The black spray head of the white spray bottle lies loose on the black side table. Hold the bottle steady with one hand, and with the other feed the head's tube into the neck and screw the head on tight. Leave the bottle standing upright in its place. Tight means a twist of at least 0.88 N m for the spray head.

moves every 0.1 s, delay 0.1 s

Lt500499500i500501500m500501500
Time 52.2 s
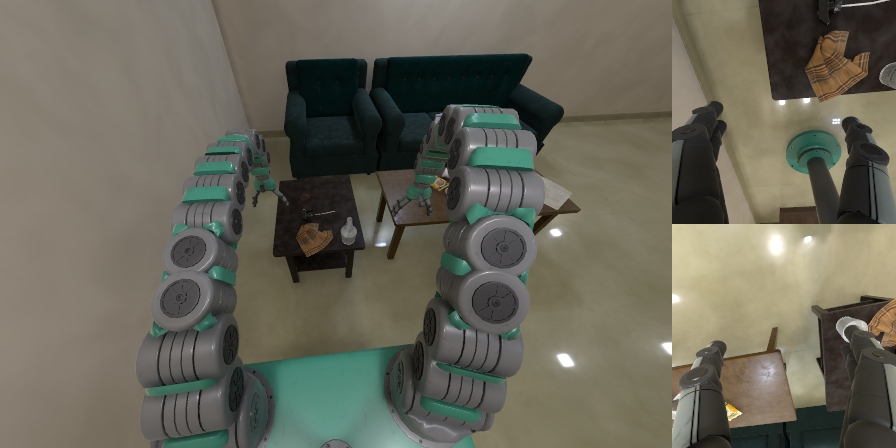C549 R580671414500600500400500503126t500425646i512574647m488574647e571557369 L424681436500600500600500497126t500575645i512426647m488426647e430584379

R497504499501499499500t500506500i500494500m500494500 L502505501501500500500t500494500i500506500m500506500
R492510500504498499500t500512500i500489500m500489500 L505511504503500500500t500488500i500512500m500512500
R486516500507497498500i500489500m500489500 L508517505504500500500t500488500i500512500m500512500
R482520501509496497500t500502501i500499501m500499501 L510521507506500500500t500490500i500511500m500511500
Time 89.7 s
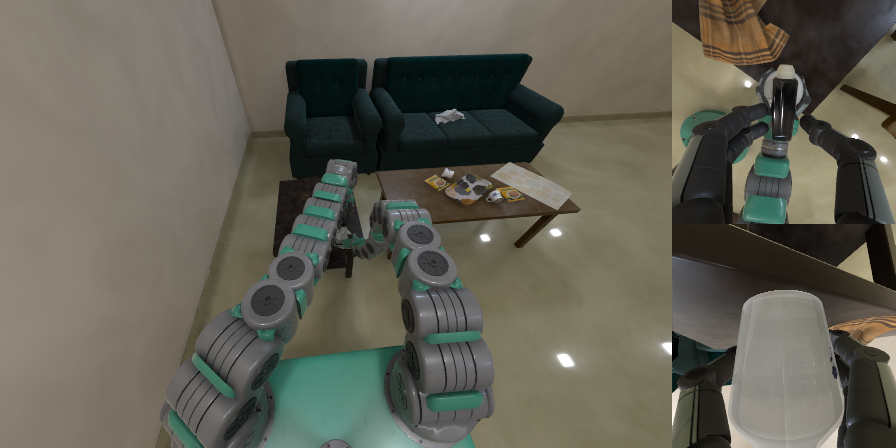C549 R507751440455556570416500446057t500462645i512538647m488533646e544649381 L510705436500600500577500564035t500526646i512475647m488475647e495618377

hold
L500501500t500495500i500505500m500504500
Lm500505500
L500501500t500495500i500505500
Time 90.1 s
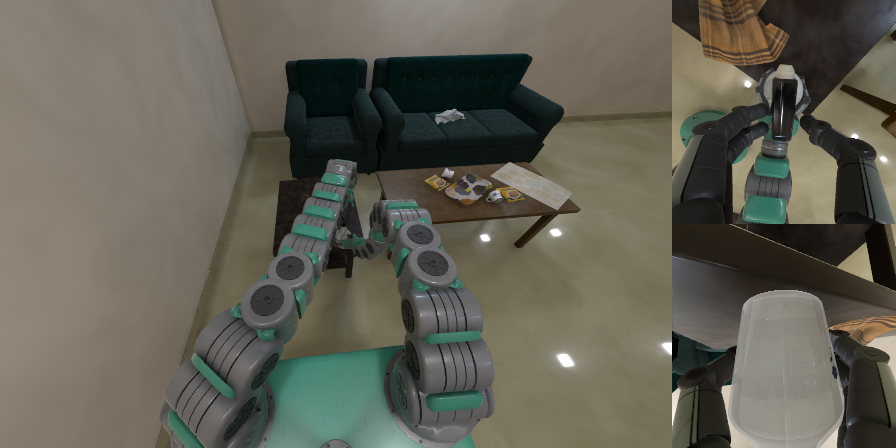C549 R507751440455556570416500446057t500462645i512538647m488533646e544649381 L510705436500600500577500564033t500526646i512475647m488476646e495618377

Lt500495500i500505500m500505500
Lt500495500i500505500m500505500
L500500500500503500500t500495500i500505500m500505500
L500500500500517500500t500499500i500501500m500501500
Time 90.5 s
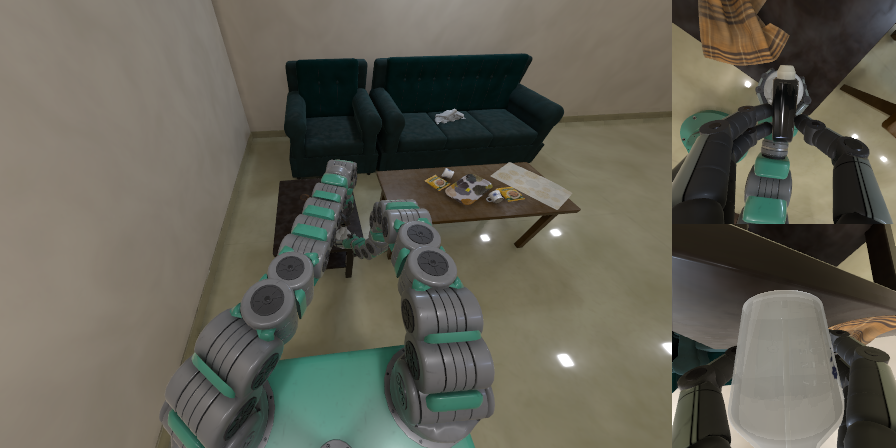C549 R507751440455556570416500446057t500462645i512539647m488533646e544649381 L510705436500600500577500564022t500519646i512481647m488481647e495618377

L500500500500534500500t500491496i500508497m500507497
L500501500500547500500t500481491i500516493m500513494
L500501500500554500500t500475487i500523490m500519492
L500500500500556500500t500476488i500522491m500517493
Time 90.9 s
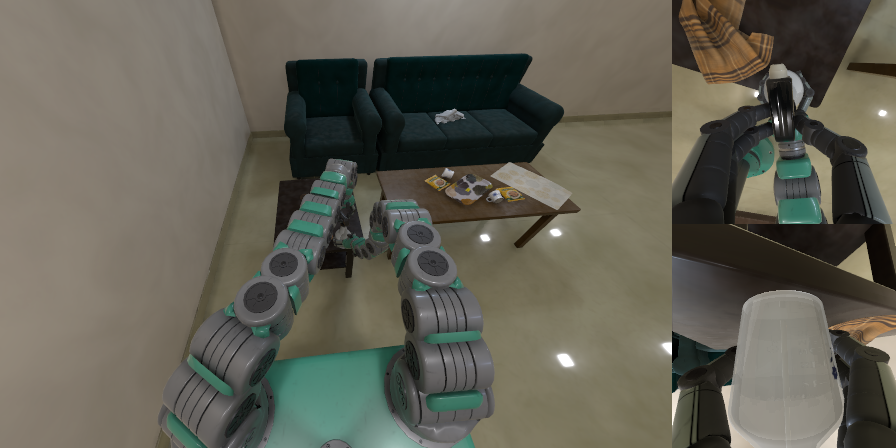C549 R507751440455556570416500446057t500462645i512539647m488533646e544649381 L510706436500600500596500527019t500518645i512481647m488483646e494616378

L500499501500557500500
L500499501500557499500
L500499501500558499500
L500499501500558499500
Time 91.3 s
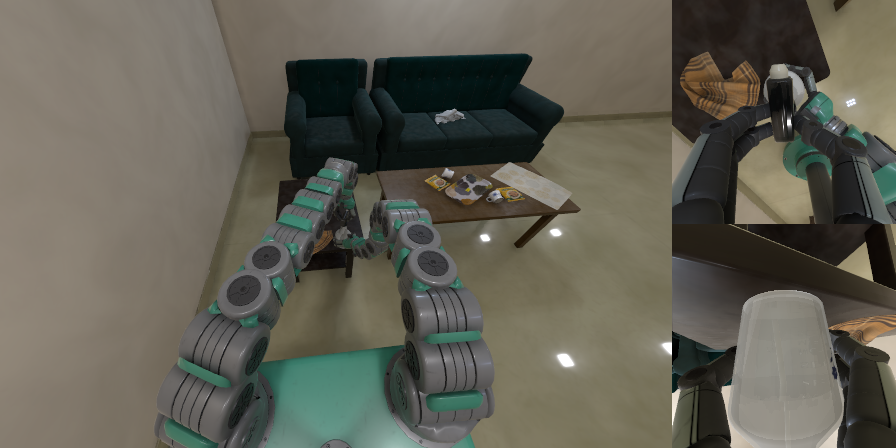C549 R507751440455556570416500446057t500462645i512539647m488533646e544649381 L510706436499600500586501449017t500517645i512481647m488484646e490614380

L501500501500557500500
L500500500500557500500
L500500499499557500500
L500500500499556500500
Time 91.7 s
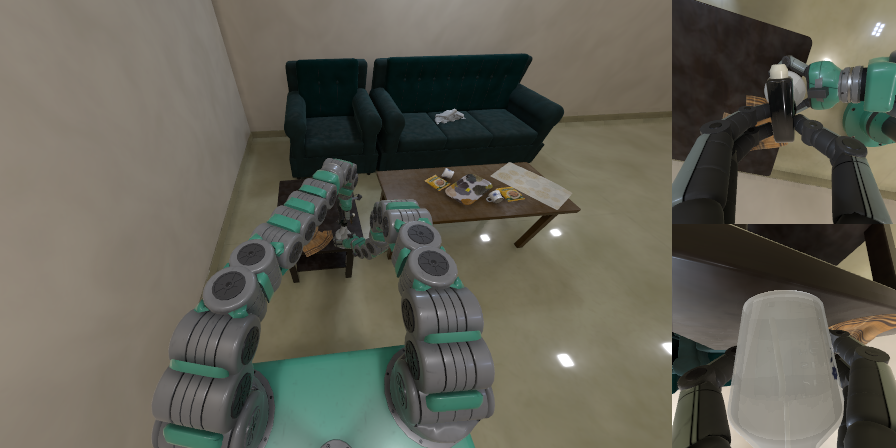C549 R507751440455556569416499446057t500462645i512539647m488533646e544649381 L510706436499600501521501402017t500517645i512481647m488484646e486617380

L501500500499555499500e498504500
L501499500500555499500
L501500500500554500500e501498500
L500500500500544500500i500524490m500515494e502498500
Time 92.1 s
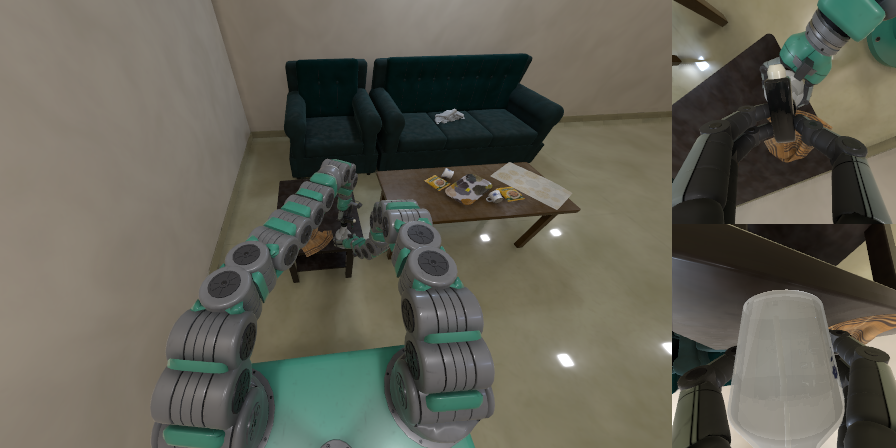C549 R507751440455556570416499446057t500462645i512538647m488533646e544649381 L510706436500600500445500416018t500517645i512480647m488485645e484620380

L500500500500532500500
Rt500527493i500473494m500486497 L500500500500519500500
Li500525491m500513495
hold
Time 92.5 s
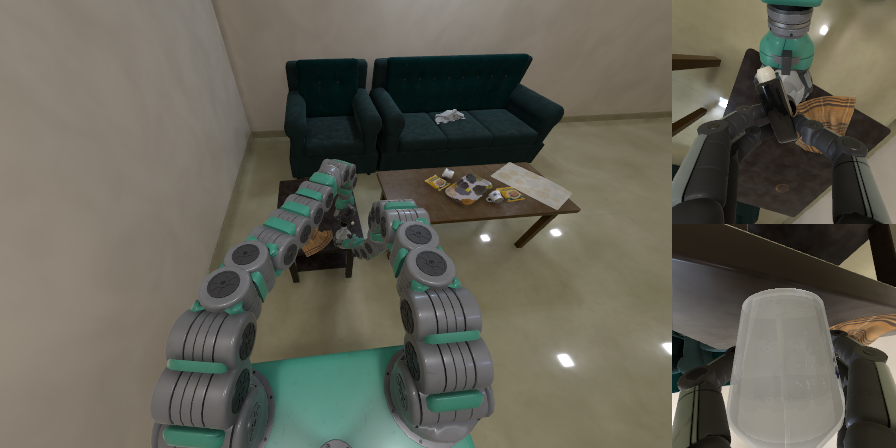C549 R507751440457556571414500448054t500463644i512537647m488531646e542649381 L510706436500600500414501448019t500517645i512478647m488486645e484620380

hold
Li500526490
Lt500482492i500520493m500510496
L500499500t500494498i500507498m500503499
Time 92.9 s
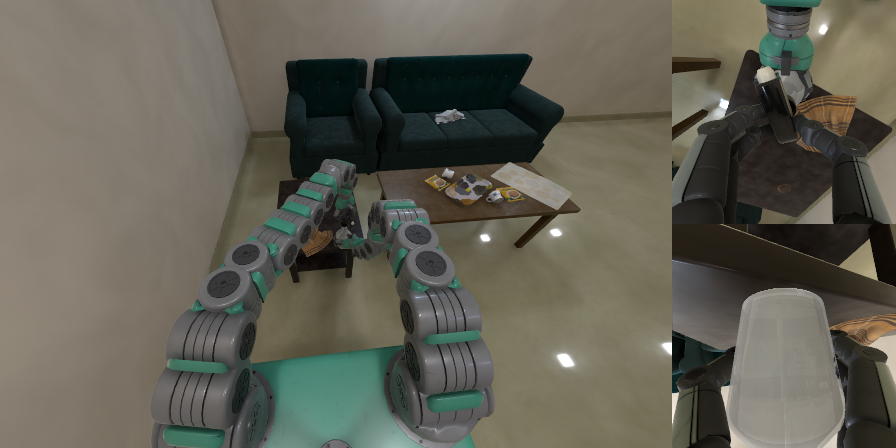C549 R507751440457556571414500449054t500463644i512537647m488531646e542649381 L510706436500600500414500449019t500517645i512478647m488486645e484620380

L500498500t500501500i500499500m500499500
L500497500t500501500i500499500m500498500
L500496500t500500499i500498500m500498500
L500489500t500500499i500498500m500497500
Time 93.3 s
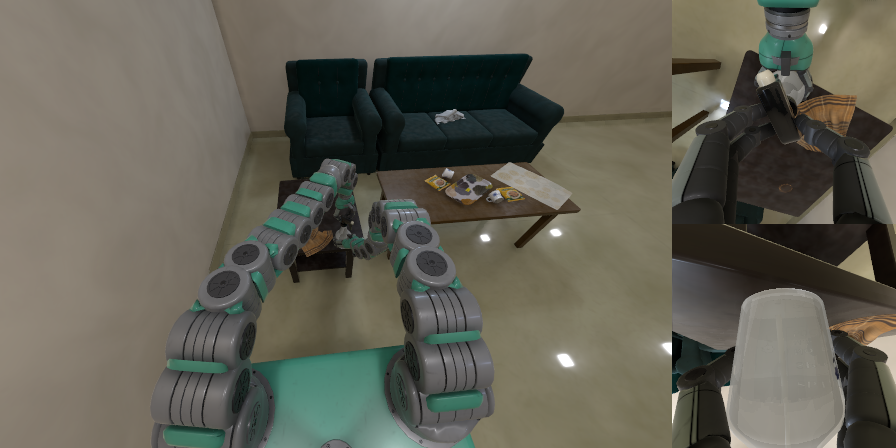C549 R507751440456556570415500447054t500463644i512537647m488531646e543649381 L510705436500600500413500450024t500521646i512476648m488485646e484619380

L499481499t500504499i500496499m500492500
L491475496500501500500t500511500i500491499m500487501
L483475492t500511500i500493499m500488501
R502499503 L475474489t500507501i500497500m500491501
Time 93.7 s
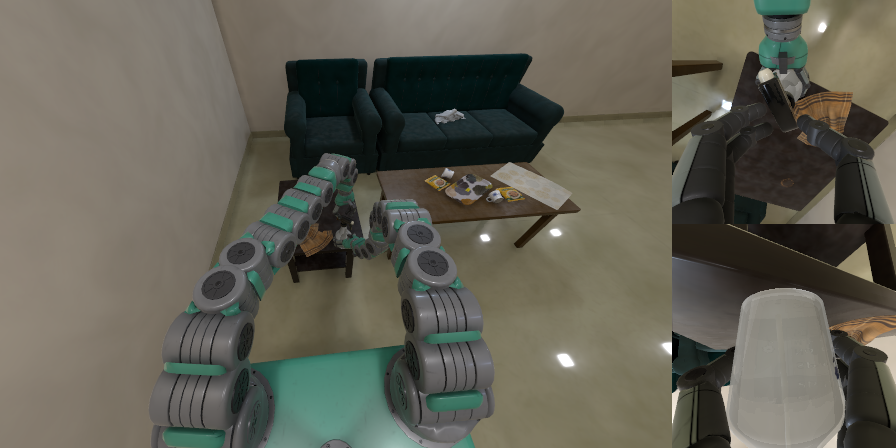C549 R507751440455556570416500446054t500463644i512537647m488531646e543649381 L509699435500600500412500452034t500525645i512471647m488478646e483612380

R508498507 L469480484i500501500
R514497511 L463483482
R516497513 L460485481
R515499513 L460486481
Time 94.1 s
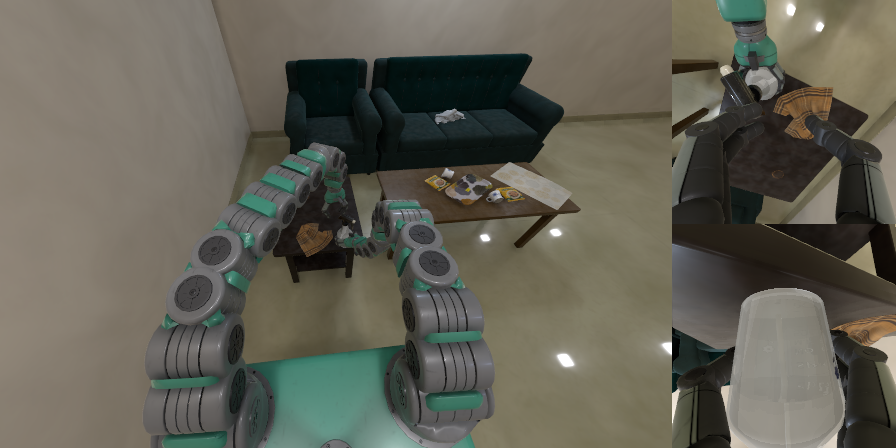C549 R510750442455556570416500446054t500463644i512537647m488531646e546649382 L496690429500600501412501452046t500532646i512468647m488470647e476592375

R511501509 L467489484
R508502504 L475491488
R503501501 L487495494
L495498498
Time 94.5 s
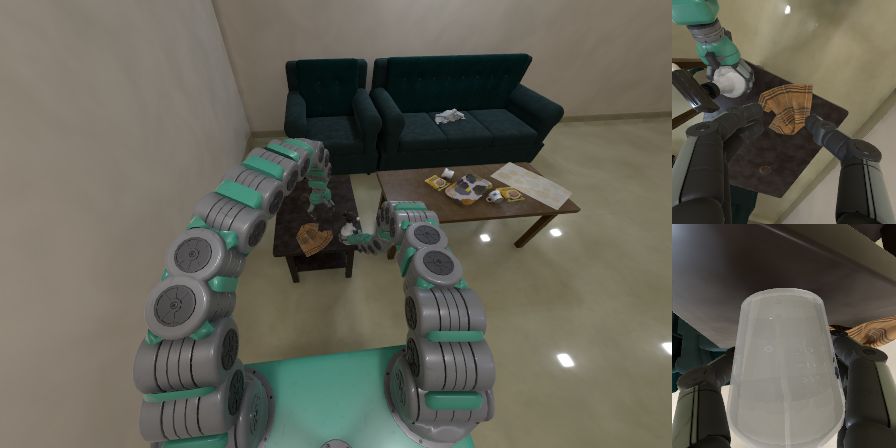C549 R515751446455556570416500446054t500463644i512537647m488531646e551650383 L482685422501600501412501452046t500532646i512469647m488469647e469580371

hold
hold
hold
hold
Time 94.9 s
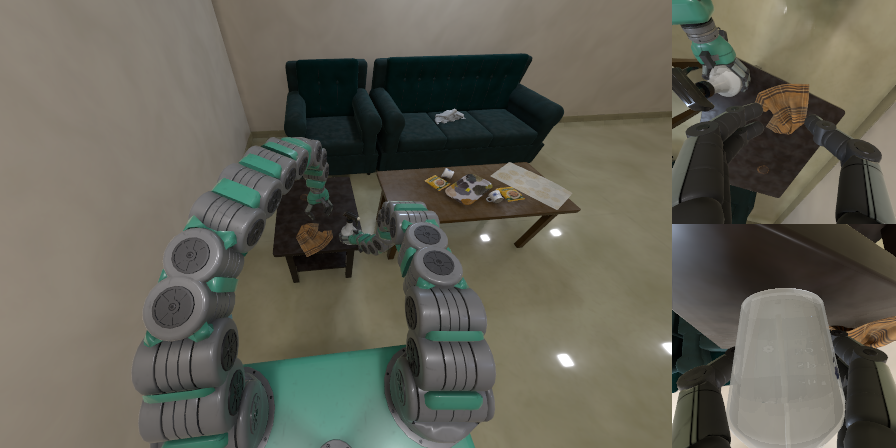C549 R515751447455556570416500446054t500463644i512537647m488531646e551650383 L481685422500600500412500452046t500532646i512469647m488469647e469579370

hold
hold
hold
Rt500524495i500476495m500488498
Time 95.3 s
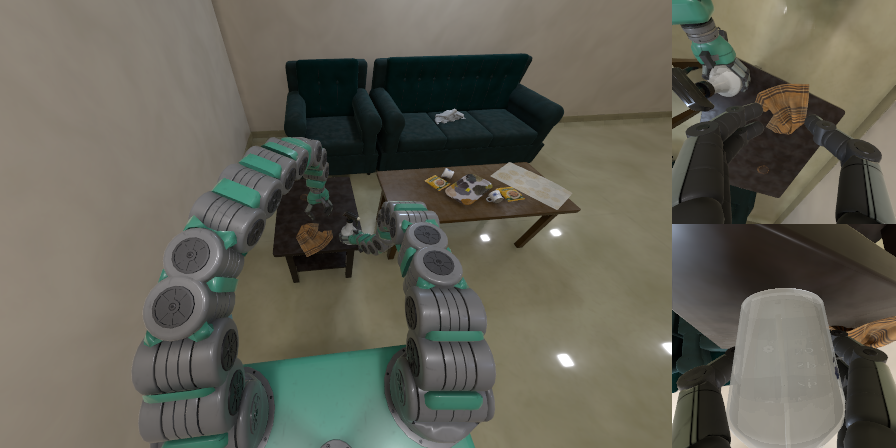C549 R515751447455556570416500446054t500463644i512537647m488531646e551650383 L481685422500600500412500452046t500532646i512469647m488469647e469579370

Rt500507501i500493500m500503501
R500499499t500485503i500515501m500522502
Rt500477502i500523500m500527501
Rt500476499i500525498m500528499
